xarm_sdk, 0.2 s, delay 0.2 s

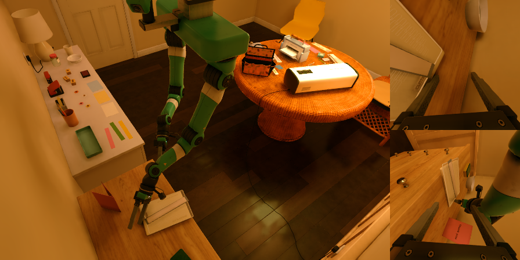R 313 217 1007, 46 79 -41, 20 36 91, 80. L 515 401 949, 63 52 -58, 44 37 82, 80. Base. Camera 487 889 1980, -33 -60 -73, -88 48 0
right.set_servo_cartesian([312.7, 216.8, 1006.7, 114.2, 0.2, 150.1])
right.set_gripper_position(850)
left.set_servo_cartesian([515.2, 401.3, 948.8, 125.3, 0.1, 129.7])
left.set_gripper_position(845)
base.move(0.0, 0.0, 0.0)

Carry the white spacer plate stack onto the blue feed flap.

right.set_servo_cartesian([312.2, 216.7, 1006.5, 114.2, 0.2, 150.0])
left.set_servo_cartesian([463.5, 406.8, 946.7, 125.3, 0.0, 129.7])
left.set_gripper_position(850)
base.move(-0.1, -0.1, 0.0)
